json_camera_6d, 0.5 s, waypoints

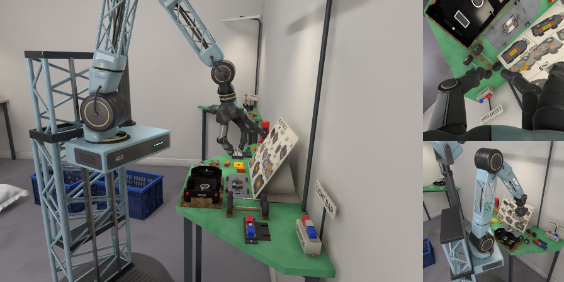R 92 21 1080, 18 93 32, 75 -34 57, 32, tips 0 -29 176, 30 122 159, 0 26 178, -30 125 157. Camera 545, 2 -96 -28
{"arm": {"position": [0.092, 0.021, 1.080], "rotation": [-0.641, -0.132, 0.756, 0.746, -0.338, 0.573], "gripper": 0.032, "thumb": [0.000, -0.029, 0.176], "index": [0.030, 0.122, 0.159], "middle": [0.000, 0.026, 0.178], "ring": [-0.030, 0.125, 0.157]}}

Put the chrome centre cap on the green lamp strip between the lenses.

{"arm": {"position": [0.065, -0.055, 1.191], "rotation": [-0.860, 0.074, 0.505, 0.415, -0.475, 0.776], "gripper": 0.033, "thumb": [0.000, -0.030, 0.176], "index": [0.030, 0.125, 0.156], "middle": [0.000, 0.026, 0.178], "ring": [-0.030, 0.124, 0.157]}}
